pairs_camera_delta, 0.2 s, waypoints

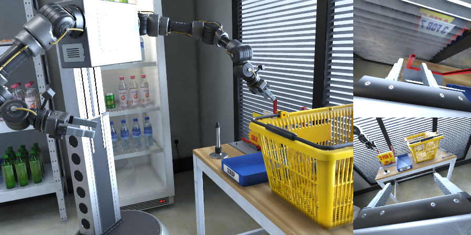R -254 34 909, 95 19 23, 19 21 -96, 110. L 468 -102 1529, 71 60 38, 31 21 -93, 46. Base. Camera 505, -6 -97 -24

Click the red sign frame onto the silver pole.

R: position x=+0 y=+0 z=+0 | L: position x=+5 y=+4 z=+3 | base forward=+0 left=+0 turn_left=+0.0
